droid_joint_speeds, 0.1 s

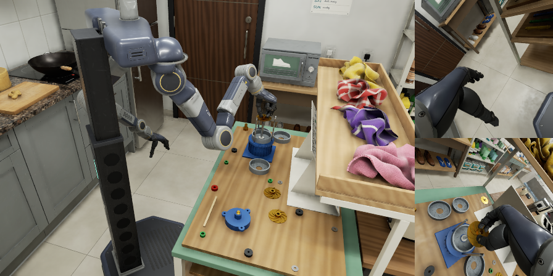R joints 14 37 -38 94 1 -94 36, 558 -134 1024, 0 -1 -100, 98 -20 0, 13, tips 15 32 124, 23 60 126, 6 60 125, -10 42 58, -22 41 53. L joints 2 -39 12 80 36 -5 -27, 191 289 669, 0 0 -100, -96 -29 0, 96, tips 15 12 123, 21 -106 124, 4 -106 125, -13 -107 122, -28 -104 102. Torso joints 685. Base. Camera -243 -1087 1655, 40 75 -53, 89 -46 2

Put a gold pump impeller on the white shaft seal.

[0.04, -0.10, -0.03, 0.04, -0.07, 0.13, 0.01, 1.00, 0.000, 0.000, 0.000, 0.000, 0.000, 0.000, 0.000, 0.000, 0.000, 0.000, 0.000, 0.000, 0.000, 0.000, 0.000, 0.00, 0.00, 0.00, 0.00, 0.00, 0.00, 0.00, 0.00, 0.000, 0.000, 0.000, 0.000, 0.000, 0.000, 0.000, 0.000, 0.000, 0.000, 0.000, 0.000, 0.000, 0.000, 0.000, 0.000, 0.000, 0.000, 0.00]
